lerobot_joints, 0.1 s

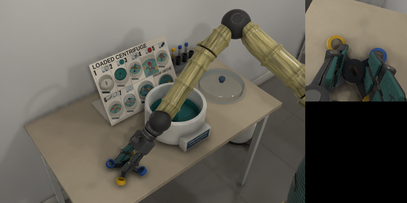R joints 117 30 45 108 61 17 56, 818 -4 47, 49 50 -72, 72 -69 0, 40. Torso joints 506. Base. Camera 508 734 1146, 19 -70 -69, -96 -27 1
{"j1.pos": 116.6, "j2.pos": 30.4, "j3.pos": 45.1, "j4.pos": 107.9, "j5.pos": 60.7, "j6.pos": 17.4, "j7.pos": 56.2, "grip.pos": 36, "t1.pos": 506.1, "forward.pos": 0.0, "left.pos": 0.0, "turn_left.pos": 0.0}

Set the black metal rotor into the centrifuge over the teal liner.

{"j1.pos": 118.1, "j2.pos": 30.2, "j3.pos": 44.7, "j4.pos": 108.3, "j5.pos": 62.1, "j6.pos": 17.6, "j7.pos": 56.2, "grip.pos": 0, "t1.pos": 506.3, "forward.pos": 0.2, "left.pos": 0.0, "turn_left.pos": 0.0}
